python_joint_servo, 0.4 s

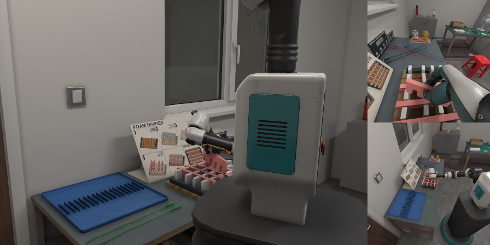R joints 7 46 95 1 -109 137, 366 -621 157, 34 -33 -88, -72 -70 -1, 9, tips 16 35 123, 21 59 125, 5 59 125, -10 40 67, -21 39 59. Torso joints 408. Base. Camera -99 674 568, 41 -89 -19, -91 -42 1
arm.servo_j([0.131, 0.811, 1.656, 0.020, -1.905, 2.386])
arm.gripper.move(0.009)
arm.move_thumb(0.016, 0.035, 0.123)
arm.move_index(0.021, 0.059, 0.125)
arm.move_middle(0.005, 0.059, 0.125)
arm.move_ring(-0.010, 0.040, 0.067)
arm.move_little(-0.021, 0.039, 0.059)
torso.move(0.408)
base.move(0.000, 0.000, 0.000)

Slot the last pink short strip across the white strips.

arm.servo_j([0.137, 0.804, 1.652, 0.010, -1.907, 2.380])
arm.gripper.move(0.000)
arm.move_thumb(0.016, 0.042, 0.121)
arm.move_index(0.020, 0.055, 0.124)
arm.move_middle(0.005, 0.056, 0.124)
base.move(-0.012, -0.012, -0.033)
